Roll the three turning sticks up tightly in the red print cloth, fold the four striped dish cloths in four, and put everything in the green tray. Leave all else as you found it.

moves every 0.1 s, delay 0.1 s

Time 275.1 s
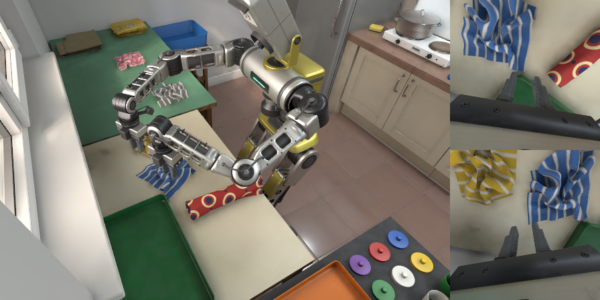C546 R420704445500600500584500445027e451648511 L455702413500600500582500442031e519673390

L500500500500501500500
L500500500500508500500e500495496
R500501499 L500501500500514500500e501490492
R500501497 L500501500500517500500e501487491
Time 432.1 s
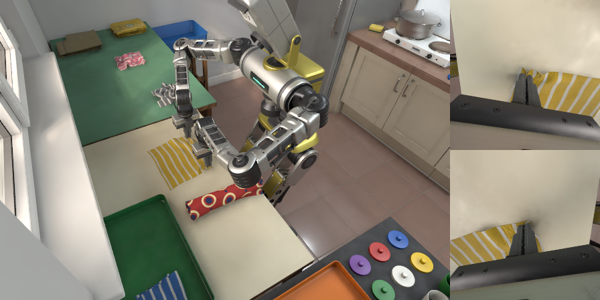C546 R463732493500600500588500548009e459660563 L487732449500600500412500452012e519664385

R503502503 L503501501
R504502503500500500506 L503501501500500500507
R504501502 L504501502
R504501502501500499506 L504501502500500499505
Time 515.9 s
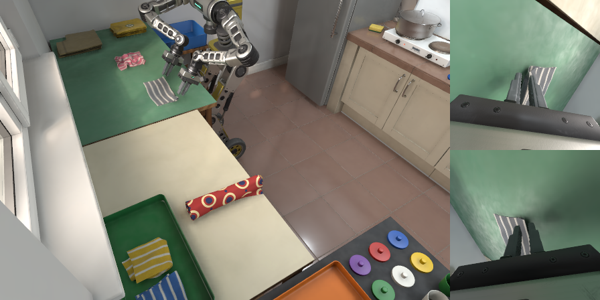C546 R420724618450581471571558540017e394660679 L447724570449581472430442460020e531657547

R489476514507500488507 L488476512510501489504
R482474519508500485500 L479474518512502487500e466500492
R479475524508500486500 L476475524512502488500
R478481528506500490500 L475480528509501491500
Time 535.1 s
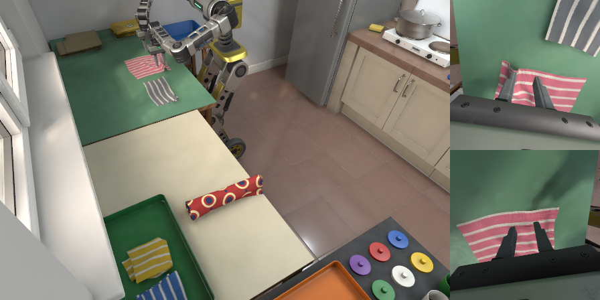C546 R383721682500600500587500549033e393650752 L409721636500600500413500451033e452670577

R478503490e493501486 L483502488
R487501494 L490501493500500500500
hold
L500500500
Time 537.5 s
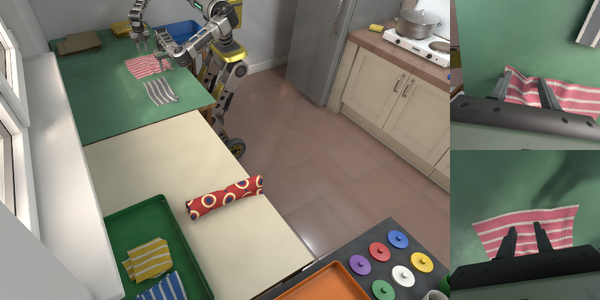C546 R377722680500600500587500549033e391650749 L418732643500600500413500451050e453677580

L503501502
L503501501500500500504
L503501502
L503501501500500500506
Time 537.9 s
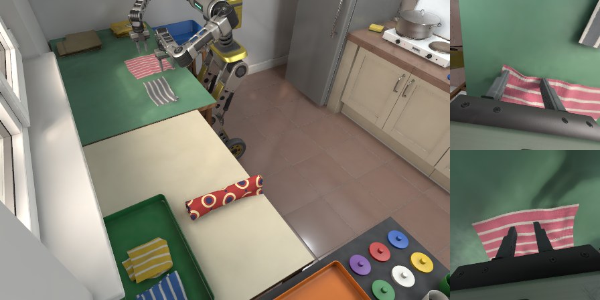C546 R377722680500600500587500549033e391650749 L419732644500600500413500451059e454677580

L503501501
L503501501500500499505
L503501502
L503501502500500500500
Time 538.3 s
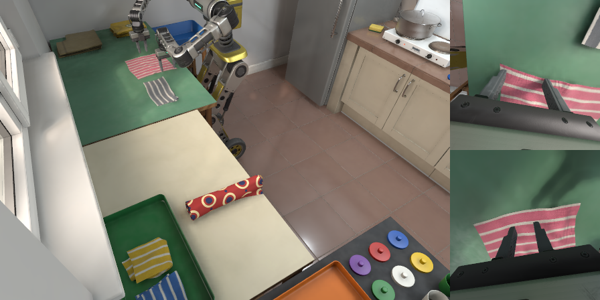C546 R377722680500600500587500549033e391650749 L420732644500600500413500451070e454678580

L503501501
hold
L501498500
R500501500 L500495499500500500490
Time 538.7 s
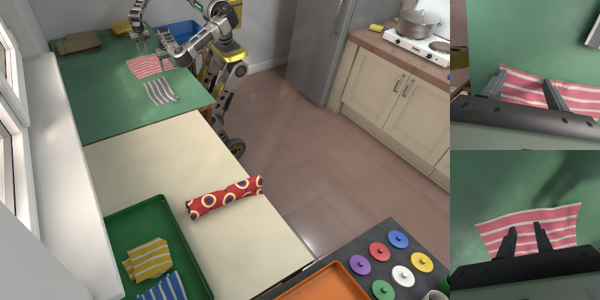C546 R377722680500600500587500549033e391650749 L421731645500600500413500451070e454678580

R498504502500499500500 L491488495500500500490
R496507503500498500500 L481484489500499500477
R495508504500498500500 L472488485500498500500e494485498
R496507503500498500500 L467495483500498500481
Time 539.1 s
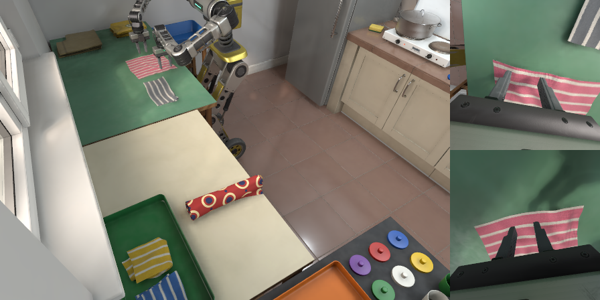C546 R376724681500600500586500551033e392651749 L414726641500600500414500449042e452674579

R498505502500498500500 L470498485500498500500
R499504502 L478499488500498500500
L489500494
L496500498
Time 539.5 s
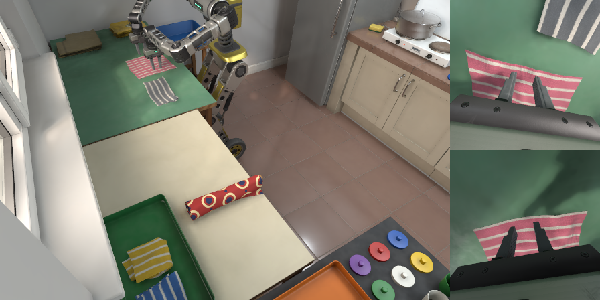C546 R375726682500600500585500553033e392651749 L404726636500600500415500447033e451671580

hold
hold
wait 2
R502505501 L503506501
R504511502 L506511501
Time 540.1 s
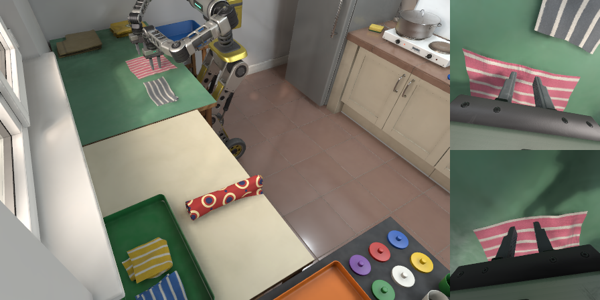C546 R376726682500600500585500553033e392651749 L404727636500600500415500447033e451672580

R504513502 L505512500
R502511501 L502510500
R500508500 L500509500
R500506500 L500506500
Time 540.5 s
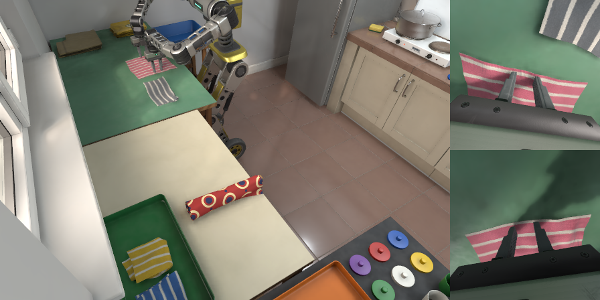C546 R377731682500600500585500553033e392653749 L406731636500600500415500447033e452674580

R500503500 L500503500
R500502500500499500495 L500502500500499500496
hold
R500502499500500500497 L500502499500500500497
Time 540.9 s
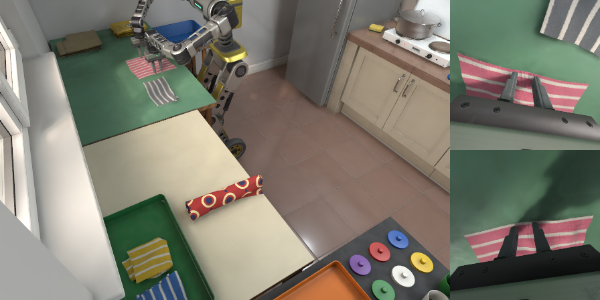C546 R377732682500600500585500553028e392653749 L406732636499600500415500447029e452674580

R501502499 L501502499
R501502499500500500496 L501502498500500500496
R501502499 L501502498
R501502498500500500497 L501502498500500499496
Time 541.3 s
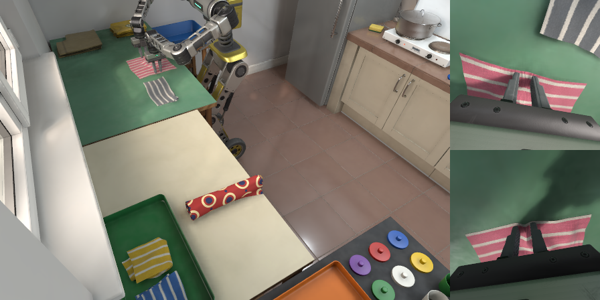C546 R377732682500600500585500553021e392654749 L406732636499600500415499447022e452674580

L501502498
R501502499500500500496 L501502498500500500496
R501502499 L501502498
R501502498500500500497 L501502498500500499496
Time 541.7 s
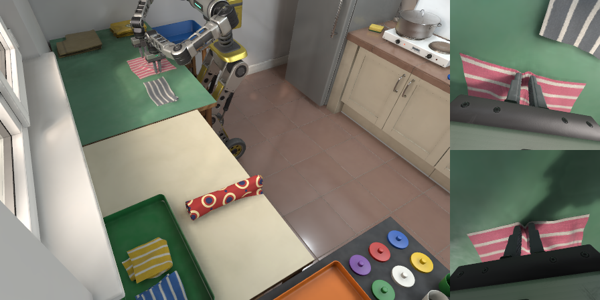C546 R377732681500600500585501553015e392654748 L406732635499600501415499447015e453674579

L501502498
R501502499500500499494 L501502498499500500494
R502502499500500499494 L502502497499500500494
hold
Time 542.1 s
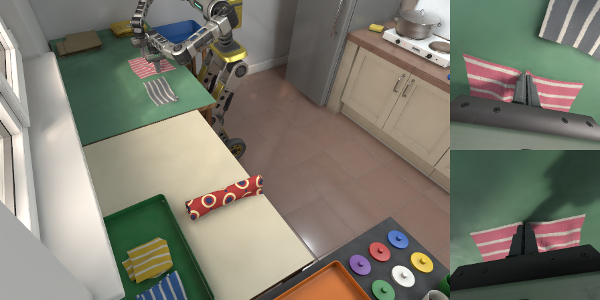C546 R377732681500600500585500553003e391654748 L406732635499600500415499447001e453674579

R501502498
L501502498
R501502499
hold
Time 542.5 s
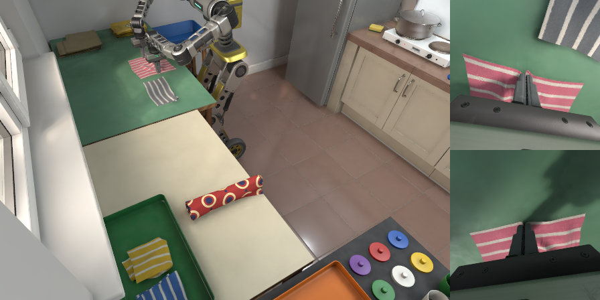C546 R378732680500600500585500553003e391654747 L407732634499600500415500447001e453674579

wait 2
L500500500
L500498500500500500521
L500497500
L499497500
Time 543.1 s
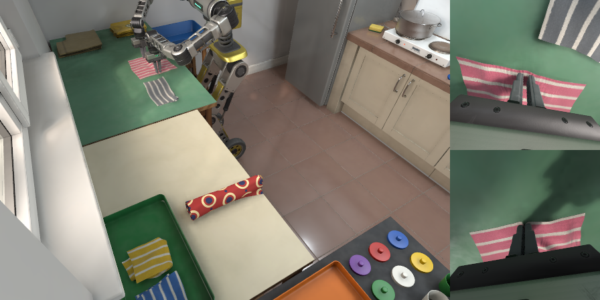C546 R378732680500600500585500553003e391654747 L407731634499600500415500447022e453674579

L499497501
hold
L500501500
L500504500
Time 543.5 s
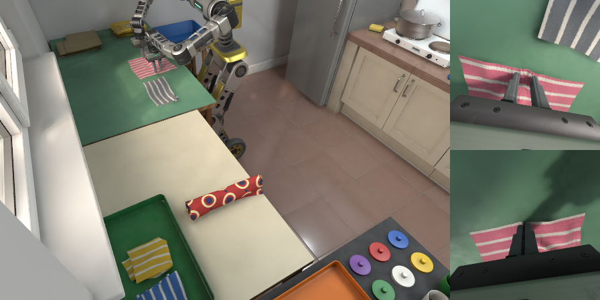C546 R378732680500600500585500553003e391654747 L407730635499600500415500447022e453674579

L500504500
L500503500
L500502500
L500502500500500499495
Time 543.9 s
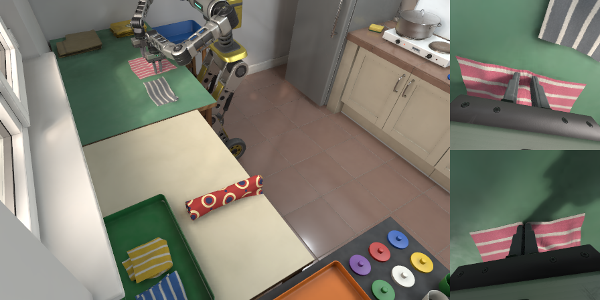C546 R378732680500600500585500553003e391654747 L407732635499600500415500447022e453674579

L500502499
L501502499500500500494
L501502498
L501502498500500500494
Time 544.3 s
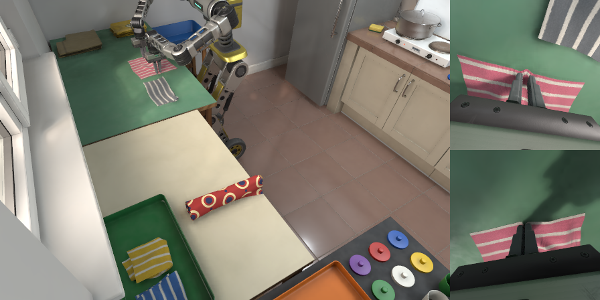C546 R378732680500600500585500553003e391654747 L407732634499600500415500447011e453674579

L501502499500499500494
L500502500
hold
L500502501
hold
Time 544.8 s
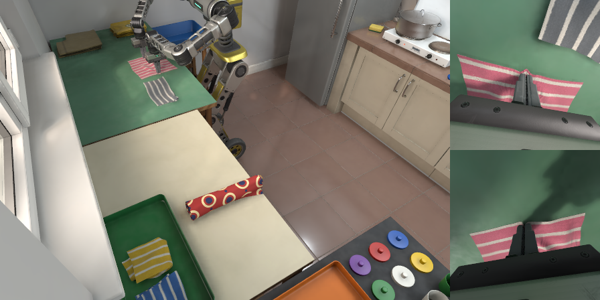C546 R378732680500600500585500553003e391654747 L407732634499600500415500447001e453674579

hold
hold
L500500500500500499513
L500498500500501499537
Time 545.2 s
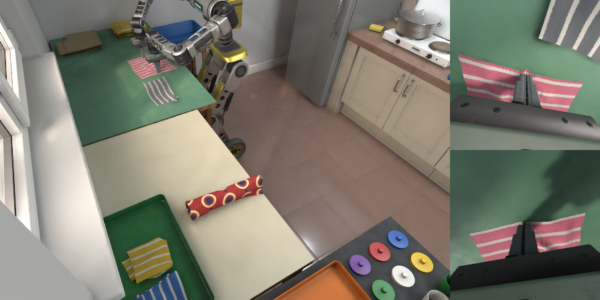C546 R378732680500600500585500553003e391654747 L407732635500600500415500447014e453674579

L500496500
L501494501
L501494501
L500494500
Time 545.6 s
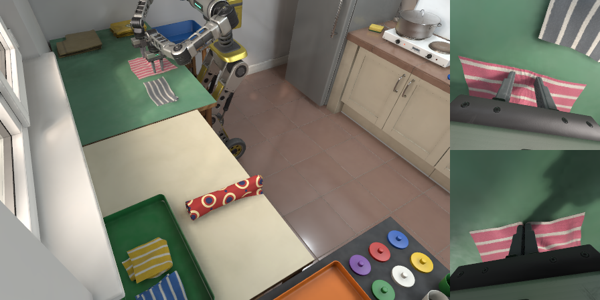C546 R378732680500600500585500553003e391654747 L407729635500600500415500447038e453674579

hold
hold
hold
L499503501500500500510
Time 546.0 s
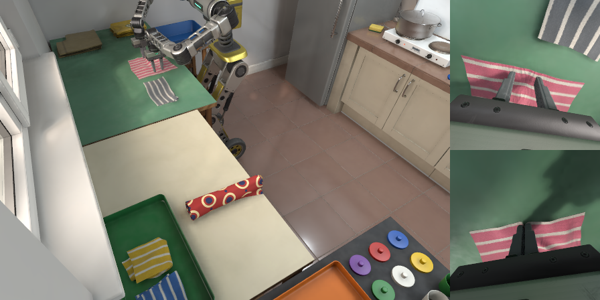C546 R378732680500600500585500553003e391654747 L407728635500600500415500447038e452673579

L499505501
L500506501
L500505500
L500505500
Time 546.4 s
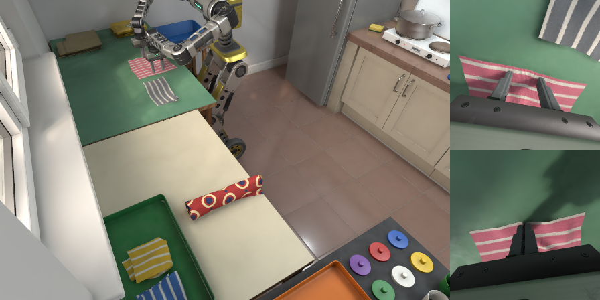C546 R378732680500600500585500553003e391654747 L407731635500600500415500447048e453674579

L500504500
L500503500
L499502500500499500497
L499502500500499500496
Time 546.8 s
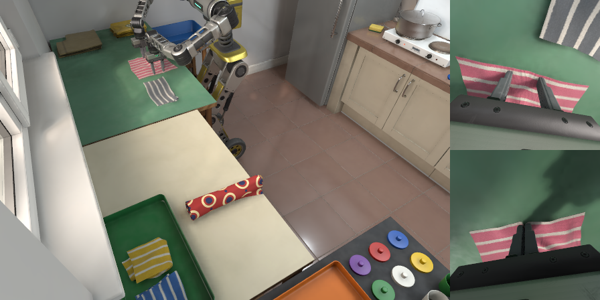C546 R378732680500600500585500553003e391654747 L407732635500600500415500447045e453675579

L499502500500500500495
L499502499
L499502499500500500497
hold
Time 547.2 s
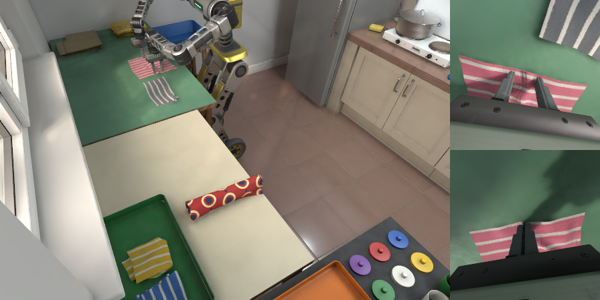C546 R378732680500600500585500553003e391654747 L406732635500600500415500447037e453675579

L499502499500500500496
L498502498
L498502498500500499496
hold
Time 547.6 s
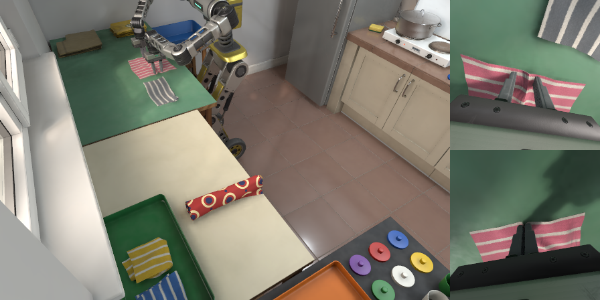C546 R378732680500600500585500553003e391654747 L406732635500600500415500447029e453674579

L499502499500500500497
hold
L499502499500500500496
hold
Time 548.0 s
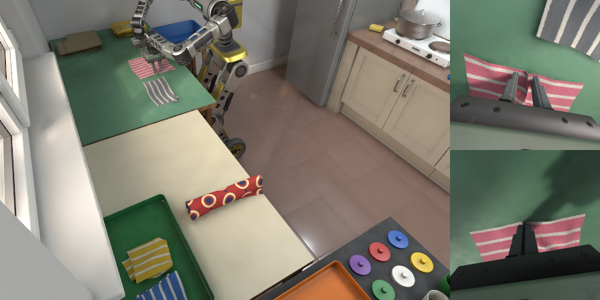C546 R378732680500600500585500553003e391654747 L406732634500600500415500447022e453674579

L500502499500500500497
L501502500
L502502500500500500496
hold
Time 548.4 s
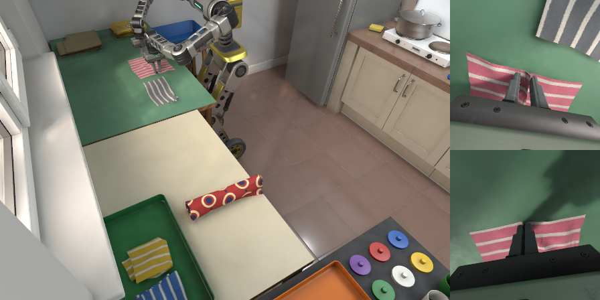C546 R378732680500600500585500553003e391654747 L406732634500600500415500447015e453675579

L501502500500500499496
L502502501
L502502501500500500494
L502502501500500500494
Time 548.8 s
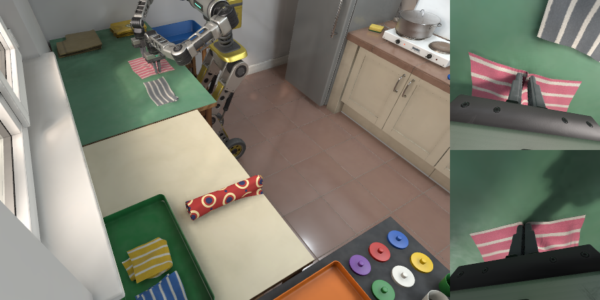C546 R378732680500600500585500553003e391654747 L406732635500600500415500447003e453675579

hold
L502502501
hold
hold
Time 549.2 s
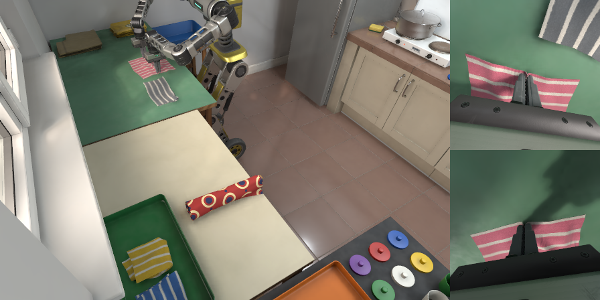C546 R378732680500600500585500553003e391654747 L407732635500600500415500447003e453675579

hold
R499494500500500501500 L499495499499500501500
R497485499499500502500 L497486498499501502500
R495474497498501503495 L494475496499501503500
R494469496498501503500 L493470495498501502500
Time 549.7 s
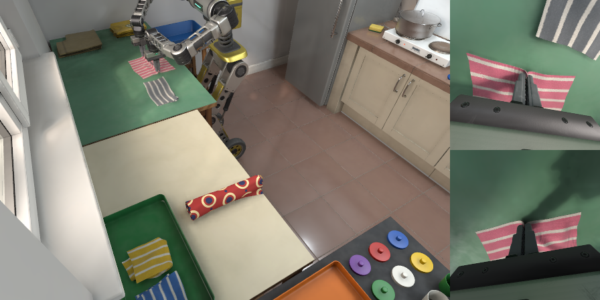C546 R377726680498600499585503553002e392652749 L405726634497600499415497448003e452672578

R490469495498501503500 L489470494498500503500e493480498
R488472494498501503500 L487474493498501503500
R484474492498501504500 L483475490497501504500
R480476489497501505500e496488494 L478476488497501505500
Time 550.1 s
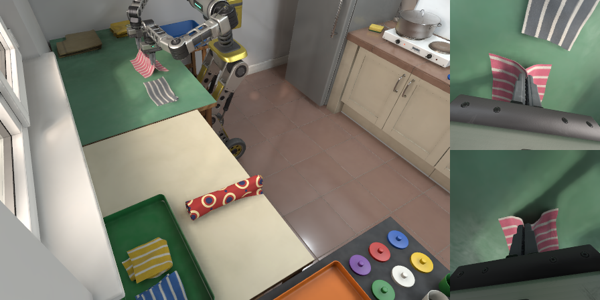C546 R371713677492600496585509551002e392648749 L400714631492600496415491449003e450664578

R477478487497501505500 L474478485497501505500
R474479486497501505500 L473480484497501504500
R474483485497502504500 L473483484497501504500
R474487485497502504500 L473487484497502505500
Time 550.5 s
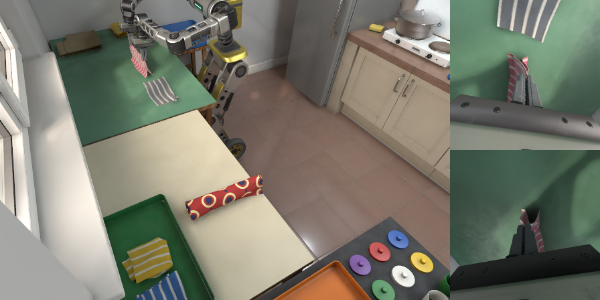C546 R361705672486599492586516549002e389644745 L388705625486599492415484450003e447658579

R472490483497501505500 L471491483498501505500
R470493483498500504500 L469493482498500504500
R469495483498500504500 L468494482498500503500
R470495483498500504500 L470495483498500504500
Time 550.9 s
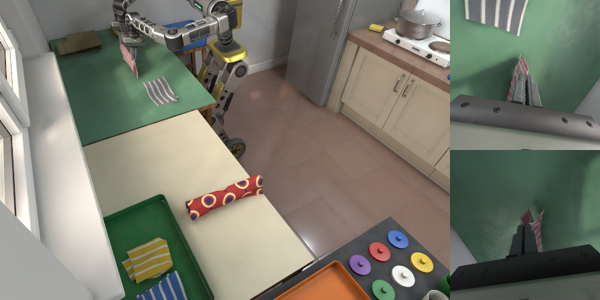C546 R348701664480597489585523548002e387644737 L375702617480597489415478452003e445655582

R477496486498500504500 L476496486498500504500
R484498491498500503500 L484497490498500504500
R492499496 L492499495
hold
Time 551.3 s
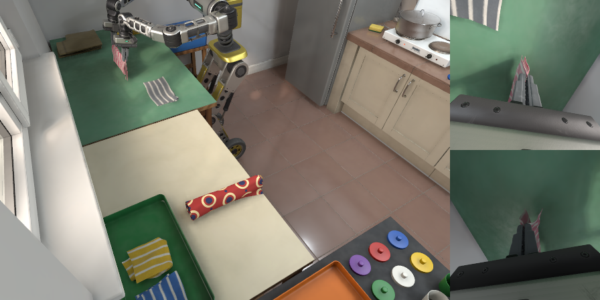C546 R341700660477596486584527547002e385644733 L368701613476596487416472452003e444654584

R500500499500500501500
hold
L500500500
hold
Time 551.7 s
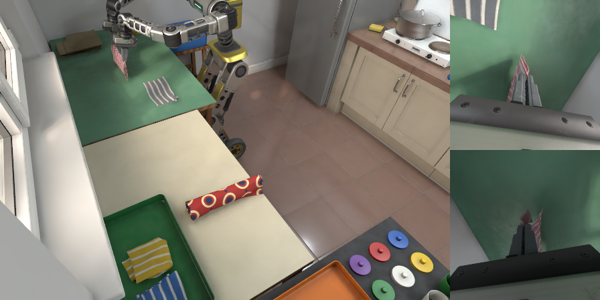C546 R341700660476596486584528547002e385644732 L368701613476596487417472452003e444654584

hold
hold
hold
hold
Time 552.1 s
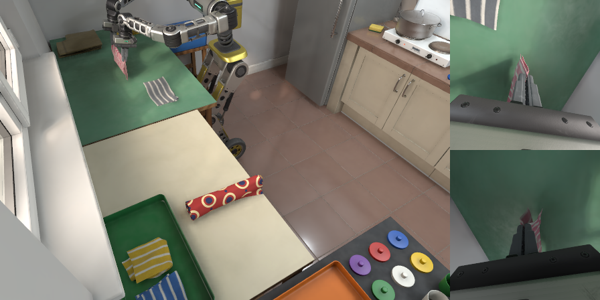C546 R341700660476596486584528547002e385644732 L368701613476596487417472452003e443654584

hold
hold
hold
hold
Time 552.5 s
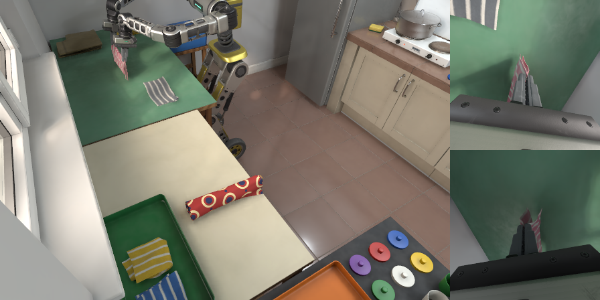C546 R341700660476596486584528547002e385644732 L368701613476596487417472452003e443654584

R500506501497500505500 L500506500497500505500
R501512501494500510500e504503516 L501512501494500509500e507505490
R504513502494500510500 L504513502494500509500e507506490
R507509503496500507500 L506509504496500508500e506505491
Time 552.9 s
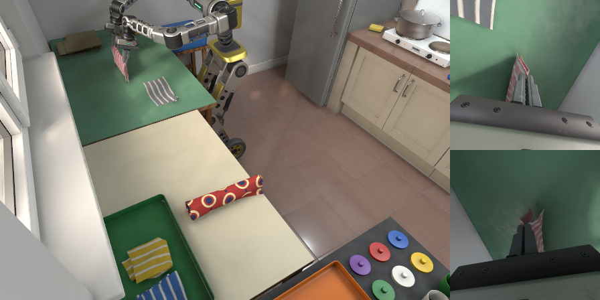C546 R341704660466592481580539545002e387645738 L368704613466592481420461455003e445656581

R512507507497500505500 L512507506497500506500
R517505510497500504500 L518505510498500504500
R522503513498500503500 L522504513498500503500
R525504515499500503500 L524504514498500502500
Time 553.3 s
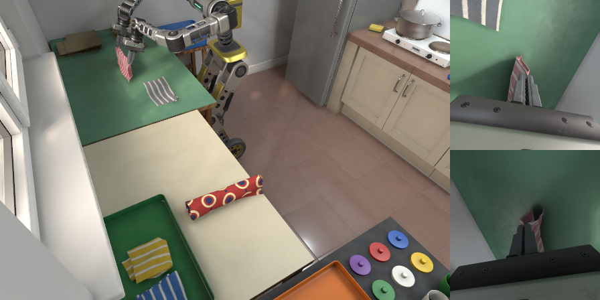C546 R348706664460589477578546544002e390647745 L375707617460589478423454456003e448658578

R525505515498500503500 L525505514498500502500
R524506514498500503500 L524506514498500503500
R522507512498500503500 L521507512498500503500
R519510511 L518509510499500502500
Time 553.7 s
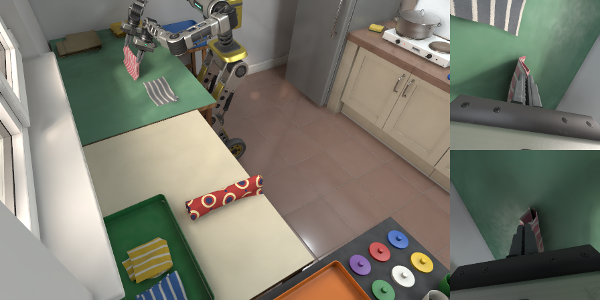C546 R359708670456586475575551542002e394649754 L385709623456586475425449458003e449661576

R517513510499500502500 L517513510499500502500
R517515510499500502500 L517516510499500502500
R517517510499500502500 L516517510499500502500
R516518510499500502500 L515518509499500502500e501509503
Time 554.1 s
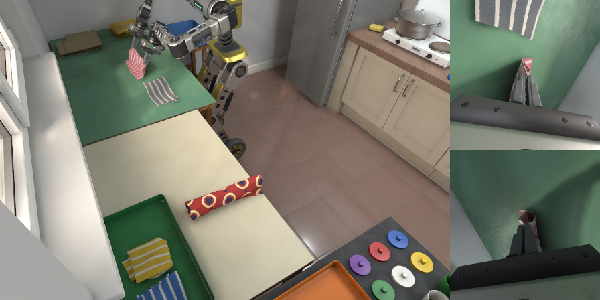C546 R366715675454585474574553541002e398651759 L393716627453584474426447458003e450665577

R515518508499499502500 L514517508499500502500e500507504
R514517508499500502500 L514516508499500502500
R514516508499500502500 L514515508
R514516509499500502500 L514515508499500501500
